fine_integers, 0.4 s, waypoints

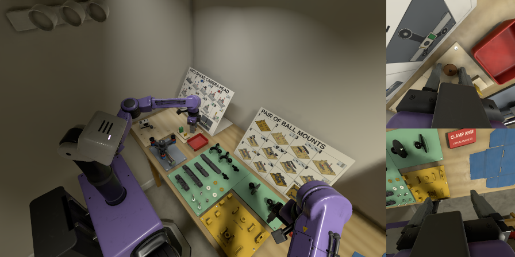R 401 -409 228, 0 0 -100, 0 -100 0, 94. L 588 280 12, 0 0 -100, -82 -57 0, 44. Base. Camera 102 -371 811, 42 57 -70, 79 -61 -2
40134,-40920,22799,-31414,-5,4,9400,58768,28010,1209,-27823,14576,3,4354,0,0,0

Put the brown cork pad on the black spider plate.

40127,-40925,22796,-31416,-6,-4,9400,58764,28002,1179,-27822,14568,-8,3037,-1,-9,0
